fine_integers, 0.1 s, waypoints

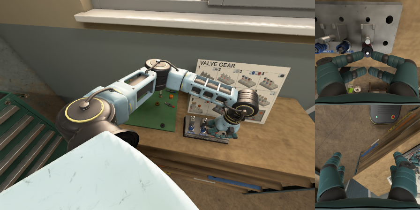R 376 -264 304, 0 0 -100, 0 100 0, 112, tips 19 -66 131, 19 66 131, -19 66 131, -19 -66 131. L 465 70 69, 0 0 -100, 64 -77 0, 12, tips 19 14 109, 19 -15 109, -19 -9 107, -19 9 107. Base. Head 51 50. Camera 102 59 566, 40 50 -77, 78 -63 0
37562,-26354,30448,2,-31403,-29,11170,1859,-6584,13116,1857,6569,13122,-1857,6569,13122,-1857,-6569,13122,46461,6963,6939,-29497,-10758,-48,1230,1859,1384,10934,1857,-1466,10915,-1857,-927,10689,-1857,902,10712,0,0,0,8887,8745

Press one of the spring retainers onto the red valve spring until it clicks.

37603,-26379,30417,2,-31399,-23,11170,1859,-6583,13116,1857,6567,13122,-1857,6567,13122,-1857,-6567,13122,46434,6954,5557,-29458,-10899,-12,0,1858,1120,10751,1857,-960,10641,-1857,-954,10677,-1857,879,10694,-1,-5,-1,8831,8743
